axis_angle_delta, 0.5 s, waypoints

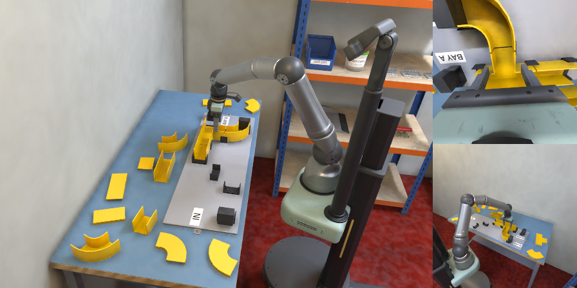R 533 0 88, 1 0 -100, -35 94 0, 70. Base. Camera -139 1255 980, 39 -72 -58, -87 -49 3

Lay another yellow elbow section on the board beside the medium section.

position: 5.2 6.2 2.9; rotation: -0.01 0.00 1.00 17.0
base: 0.0 0.0 0.0
